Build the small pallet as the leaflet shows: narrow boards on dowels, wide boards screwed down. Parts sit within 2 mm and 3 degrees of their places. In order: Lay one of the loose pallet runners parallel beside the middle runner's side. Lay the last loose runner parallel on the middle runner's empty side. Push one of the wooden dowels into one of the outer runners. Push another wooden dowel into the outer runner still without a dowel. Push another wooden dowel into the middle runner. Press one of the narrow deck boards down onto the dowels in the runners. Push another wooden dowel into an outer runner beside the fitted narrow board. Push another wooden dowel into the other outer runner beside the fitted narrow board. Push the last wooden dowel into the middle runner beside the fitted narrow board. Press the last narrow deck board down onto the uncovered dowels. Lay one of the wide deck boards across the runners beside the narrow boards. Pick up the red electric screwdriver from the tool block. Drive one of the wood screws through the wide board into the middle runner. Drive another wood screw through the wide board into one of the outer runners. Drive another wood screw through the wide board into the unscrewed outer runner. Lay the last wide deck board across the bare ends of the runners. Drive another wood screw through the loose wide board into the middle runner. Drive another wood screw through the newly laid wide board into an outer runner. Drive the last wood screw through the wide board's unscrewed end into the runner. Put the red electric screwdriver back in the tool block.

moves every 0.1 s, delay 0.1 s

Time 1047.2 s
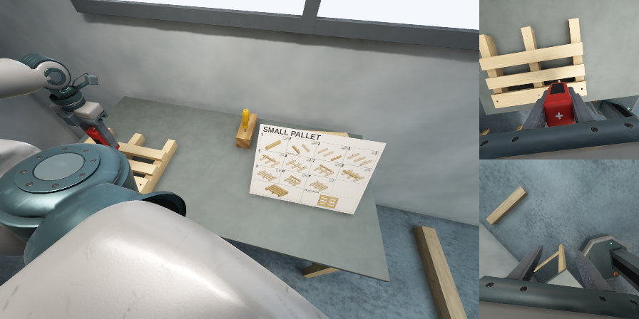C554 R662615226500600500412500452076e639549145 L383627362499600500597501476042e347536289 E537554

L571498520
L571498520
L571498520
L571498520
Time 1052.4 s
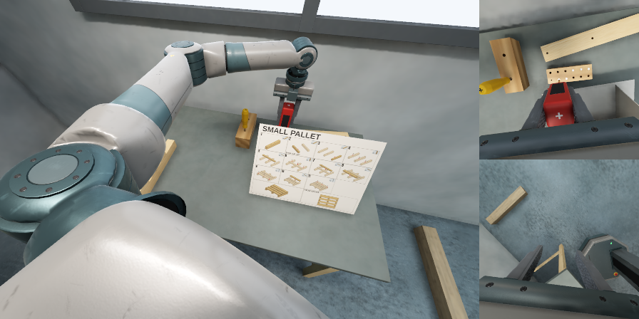C554 R661615226500600500412500452076e637549143 L544631398500600500597500476042e460563380 E537554

L480457496
L461469495
L444482492
L432492491
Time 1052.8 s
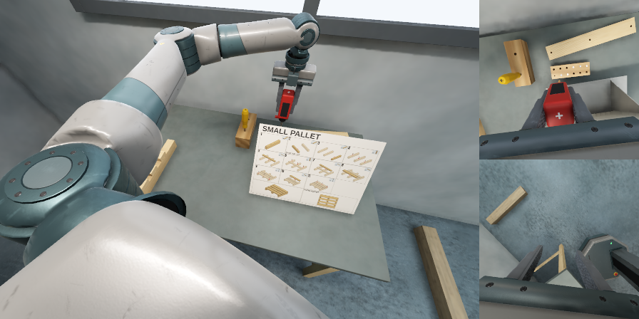C554 R661615226500600500412500452076e637549143 L539617397500600500597500476042e455556381 E537554

L427497489
L426498488
L427498488
L427499488e432497482
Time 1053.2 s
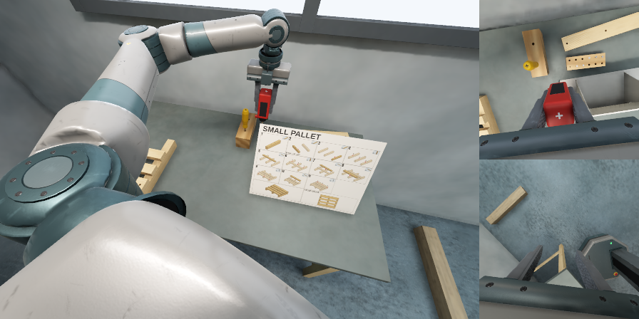C554 R661614226500600500412500452076e638549143 L517615394500600501597500476042e433556379 E537554

L426499488e432495478
L426499488e432494474
L426499488e433494470
L426499488e437494467
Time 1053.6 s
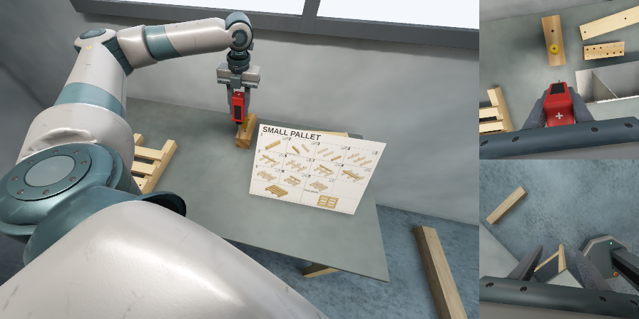C554 R661615226500600500412500452076e638549143 L494616390500600500597500476042e410555373 E537554

L427498488e437491463
L427498488
L427498488
L427499488
